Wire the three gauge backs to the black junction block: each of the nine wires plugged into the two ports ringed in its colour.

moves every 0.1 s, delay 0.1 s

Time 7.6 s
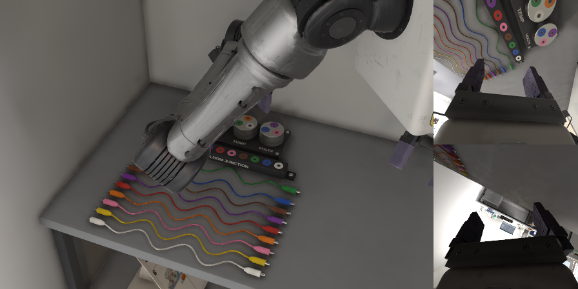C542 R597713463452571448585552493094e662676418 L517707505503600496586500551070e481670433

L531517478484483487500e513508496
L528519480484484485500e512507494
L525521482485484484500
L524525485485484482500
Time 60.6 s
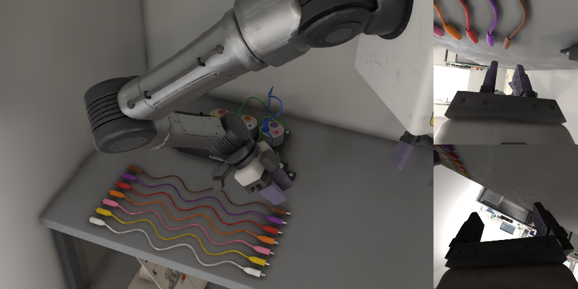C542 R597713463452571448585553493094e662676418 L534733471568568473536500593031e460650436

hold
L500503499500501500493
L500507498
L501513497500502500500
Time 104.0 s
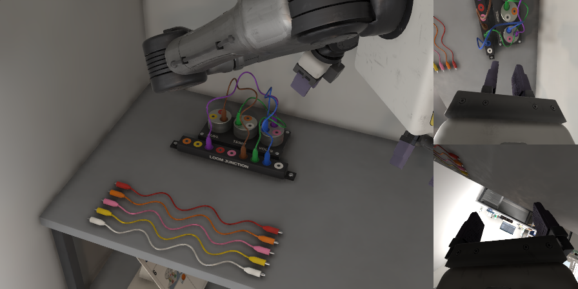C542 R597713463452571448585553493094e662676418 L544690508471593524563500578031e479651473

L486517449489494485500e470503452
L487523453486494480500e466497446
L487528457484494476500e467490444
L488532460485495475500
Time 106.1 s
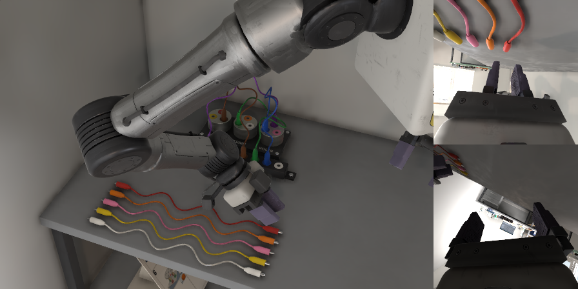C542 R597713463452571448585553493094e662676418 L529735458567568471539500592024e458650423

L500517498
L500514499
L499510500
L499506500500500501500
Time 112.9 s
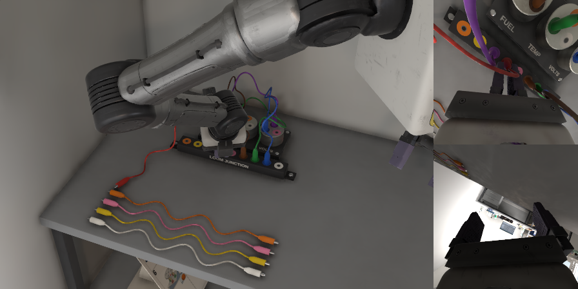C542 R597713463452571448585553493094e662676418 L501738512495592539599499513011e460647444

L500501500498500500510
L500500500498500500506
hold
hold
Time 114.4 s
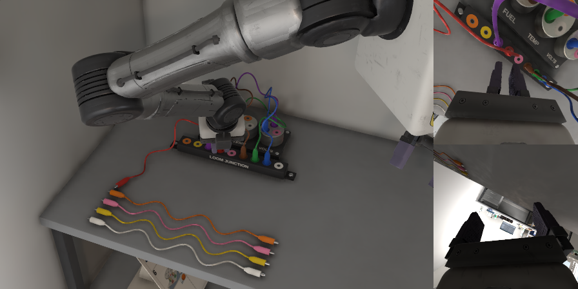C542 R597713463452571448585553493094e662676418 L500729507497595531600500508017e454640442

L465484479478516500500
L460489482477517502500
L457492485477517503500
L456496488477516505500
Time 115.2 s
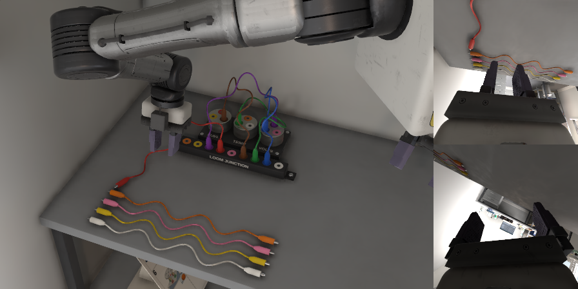C542 R597713463452571448585553493094e662676418 L468721494488595471593500463031e449625449

L460514497480517512500e517512529
L465519496481516512500
L471522497483515512500
L480520497487512511500
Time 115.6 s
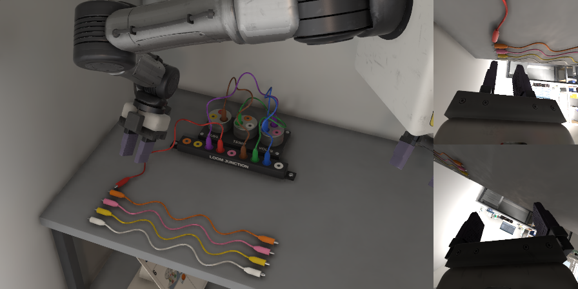C542 R597713463452571448585553493094e662676418 L451727492465580451581500442031e455629461

L489514499492509508500
L494508499
hold
hold
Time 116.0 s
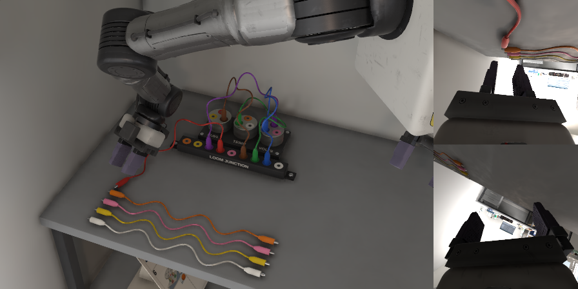C542 R597713463452571448585552493094e662676418 L445733491450568447573500432031e462636466

hold
L499504501500500500493
L498508502
L497513502
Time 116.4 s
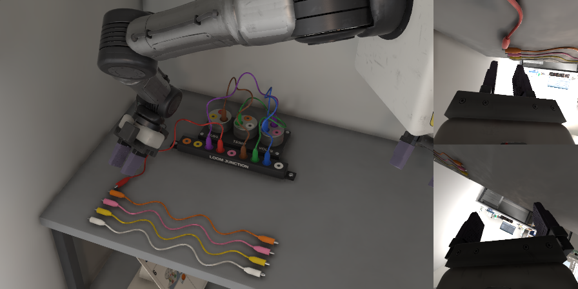C542 R597713463452571448585553493094e662676418 L445733491450568447573500432031e463637467

L496517502500501500500
L496517502
L498515502
L499511501
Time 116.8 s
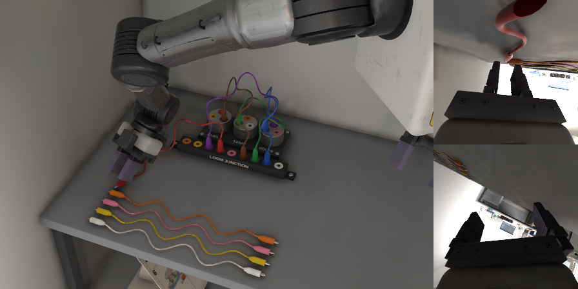C542 R597713463452571448585553493094e662676418 L443740492450568447573500431024e468642468

L500507500
L500503500
hold
hold
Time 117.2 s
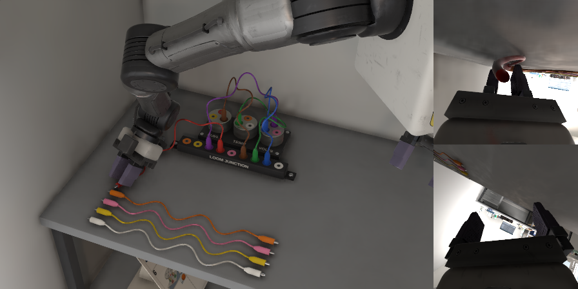C542 R597713463452571448585553493094e662676418 L443743493450568447572500431024e471645469

L500500500500500500476
hold
hold
hold
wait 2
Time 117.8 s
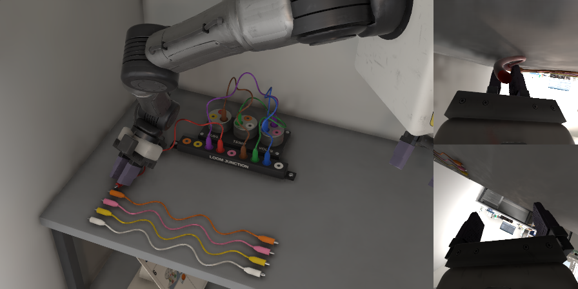C542 R597713463452571448585553493094e662676418 L443743493450568447572500431013e471645469

hold
hold
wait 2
L500495500501500499500
L501488500502501498500
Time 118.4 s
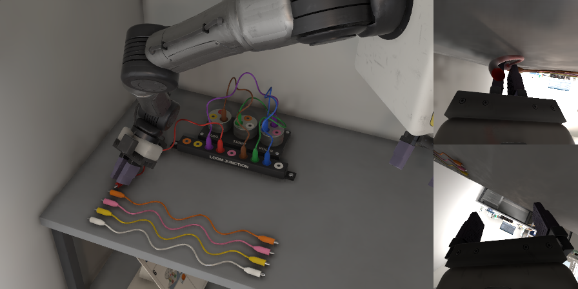C542 R597713463452571448585553493094e662676418 L443743493450569447572500431011e471645469

L503477502505504495500
L508467503508508491500e463460482
L511458504512511487500
L514454505513513483500
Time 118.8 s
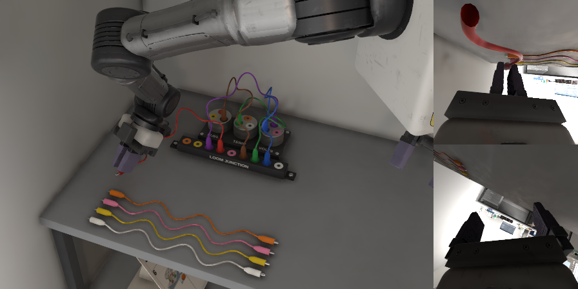C542 R597713463452571448585553493094e662676418 L445732494453577458566500425011e460635464

L515454507513514481500
L516455510513514480500
L516456512513514479500
L516457513511514479500
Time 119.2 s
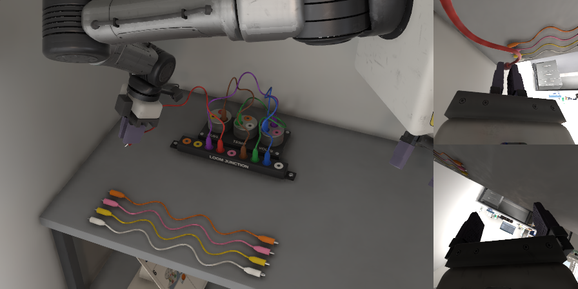C542 R597713463452571448585553493094e662676418 L452713497470594482550500413011e446617449

L516459516510514478500
L517461519509515478500e493480481
L518463521508515477500e496485490
L519466524507514477500e498490497
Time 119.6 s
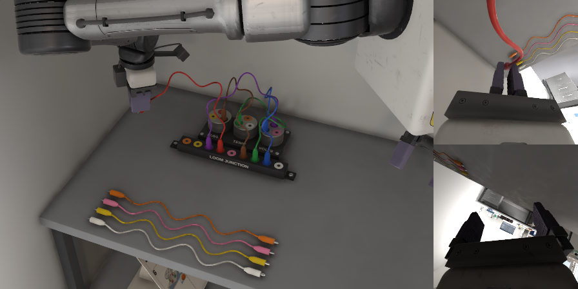C542 R597713463452571448585553493094e662676418 L459696504499600499530499405011e441607437

L520470527505514478500
L521474531504515479500
L525480536502516483500
L529488539501516489500
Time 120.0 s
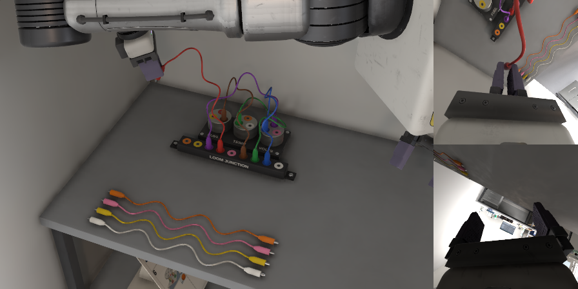C542 R597713463452571448585553493094e662676418 L467683515531595502509500400011e441605439

L533499542500517495500
L534510542500517498500e521511553
L533522539500516500500e526515554
L531531534501515500500e529521548
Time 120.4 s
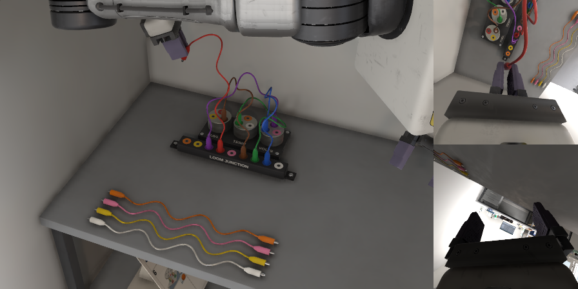C542 R597713463452571448585553493094e662676418 L481684533537593494485500401011e448609459

L530541526501511500500e530526539
L528546521500506500500
L525551514500503501500
L522553509
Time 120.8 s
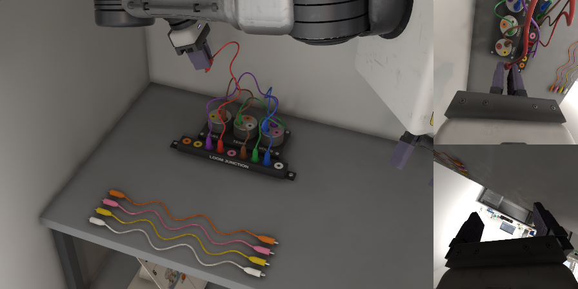C542 R597713463452571448585553493094e662676418 L494702544537592488471499404011e461619476

L519552503
L515548500e526527510
L510538499
L504528500
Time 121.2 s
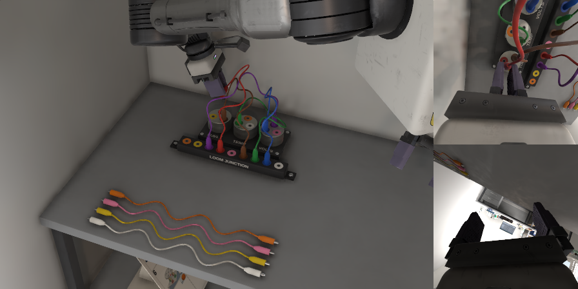C542 R597713463452571448585552493094e662676418 L501722545536593488470500405011e473633483

L501518500
L500510500
L500504500
hold
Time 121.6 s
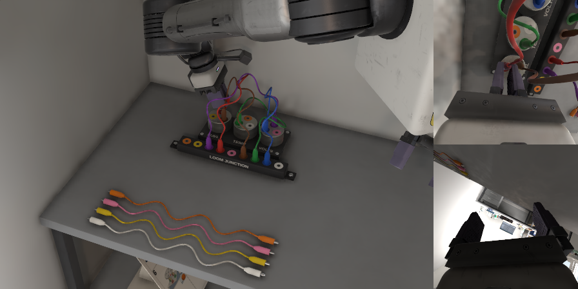C542 R597713463452571448585553493094e662676418 L502729545536593489470500405011e479638484

hold
hold
L499502499
L499504499
L500506498
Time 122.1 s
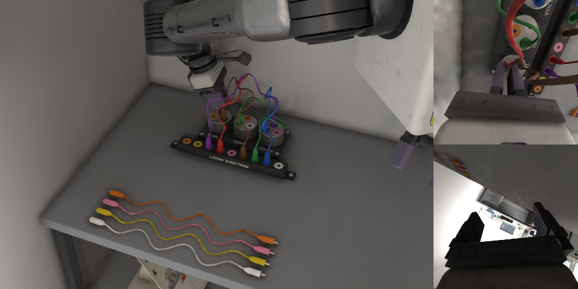C542 R597713463452571448585553493094e662676418 L502730545536593489470500405011e479639484

L501506499
L499505499
L497504499
L494504499
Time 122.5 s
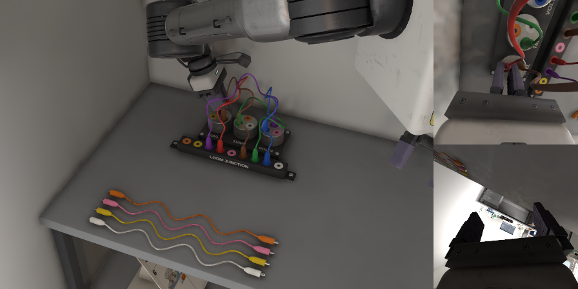C542 R597713463452571448585553493094e662676418 L502731545536592489470500405011e480640484

L492504500
L489504501
L489503500
L493504499
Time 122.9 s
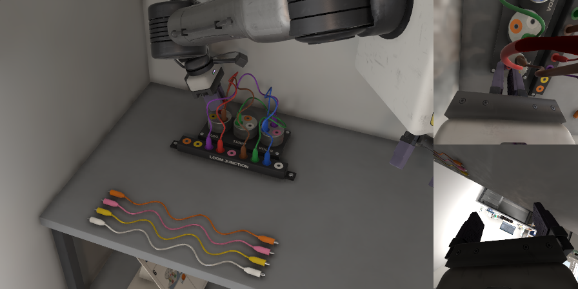C542 R597713463452571448585553493094e662676418 L500731545537592488470500405011e481640484

L498504498
L499504497
hold
L499504497
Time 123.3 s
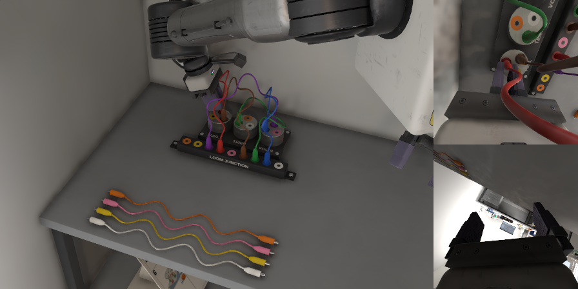C542 R597713463452571448585553493094e662676418 L500731545537592489470500404011e481641484

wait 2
L499506497
L499508496
L499510496
L499511496
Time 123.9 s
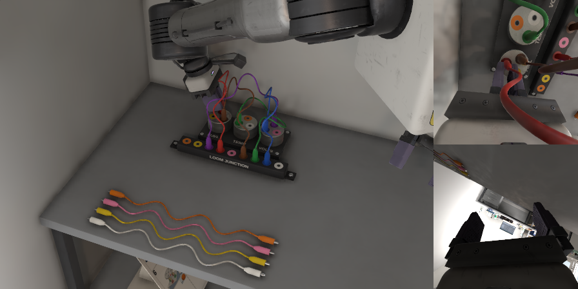C542 R597713464452571448585553493094e662676418 L499732545537592489470501404011e482641484

hold
L499508495
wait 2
L500504498
L500501500500500502510
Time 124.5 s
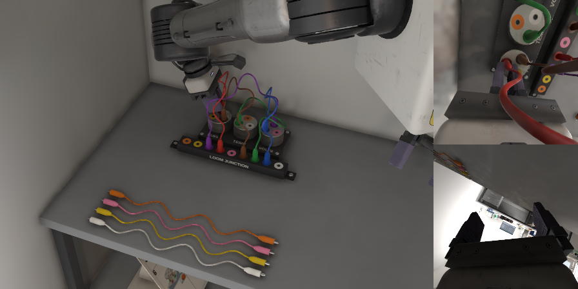C542 R597713464452571448585553493094e662676418 L499733546537592489470501404011e482642484

L500500500500500502506
hold
hold
L500500501500500500500
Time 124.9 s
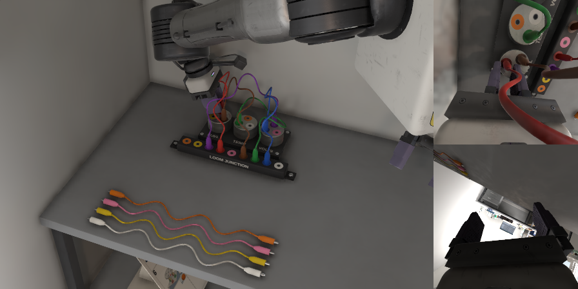C542 R597713463452571448585553493094e662676418 L499733545536593489470500404019e482642485

hold
hold
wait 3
L498496500
L496490501
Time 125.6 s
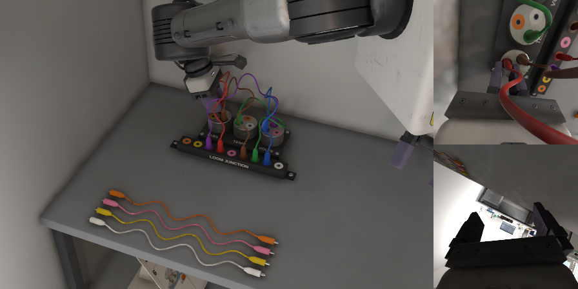C542 R597713463452571448585553493094e662676418 L499733546536593489470500404017e483642485

L492481503e486485500
L489472504
L485463504
L483457504
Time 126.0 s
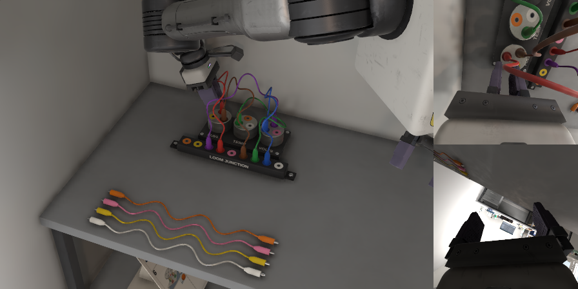C542 R597713463452571448585553493094e662676418 L497725547536593489470500404017e477636484

L481453505
L480452504500500500514e478471494
L477455497e476471489
L474461488500501500500e475475483
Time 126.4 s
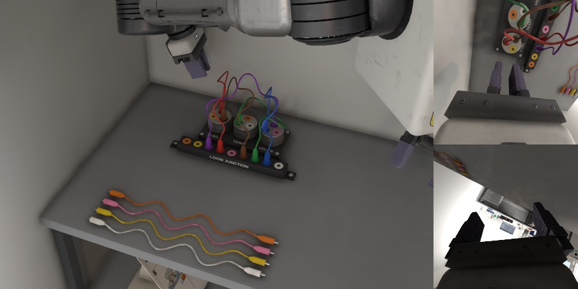C542 R597713463452571448585553493094e662676418 L489706549536593489471500404017e467625481

L470477474e473482473
L467493463500502500500
L466509455501502504500
L468518454503501510500
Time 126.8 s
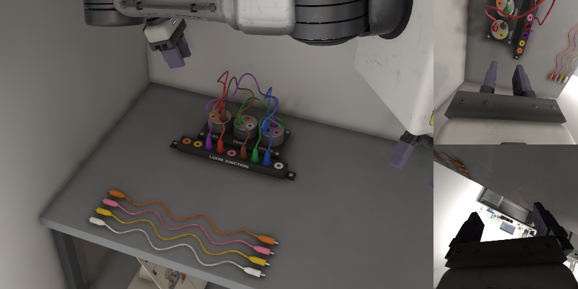C542 R597713463452571448585553493094e662676418 L476696539535593489469500405031e456617471

L470524455505501518500
L471525457507501523500
L473526459509501526500
L474527459509501527500
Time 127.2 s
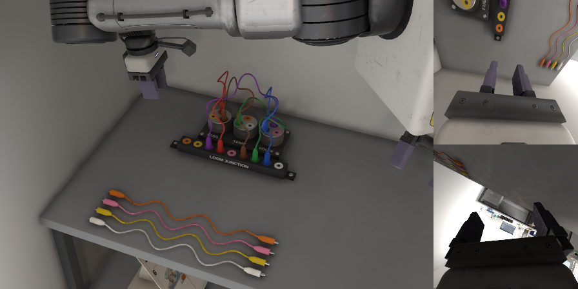C542 R597713463452571448585553493094e662676418 L463704520512599495467500405031e447615454

L476528459509502527500
L476529460510502527500
L476530461510502528500
L477530462510501528500e503519486
